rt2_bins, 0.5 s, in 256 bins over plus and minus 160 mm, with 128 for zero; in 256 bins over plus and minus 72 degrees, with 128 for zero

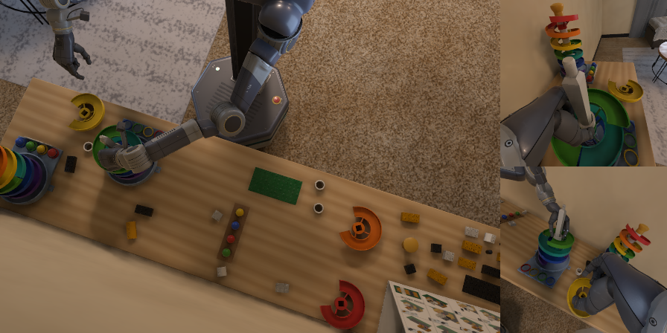R 431 -335 997, 2 27 -96, 97 23 8, 28, tips 15 17 124, 15 77 125, 6 44 74, -10 40 66, -22 39 59. L 608 -125 911, -35 -30 -89, -70 72 3, 20, tips 16 -22 124, 15 -69 126, 7 -45 62, -10 -43 56, -22 -41 51. Base. Camera 685 457 2250, -19 -11 -98, -49 87 0

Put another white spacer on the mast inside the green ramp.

0 128 128 128 128 128 128 181 128 128 128 128 128 128 128 128 128 128 128 128 128 128 128 128 128 127 128 128 128 185 127 142 130 127 115 130 128 128 128 128 128 128 128 128 128 128 128 128
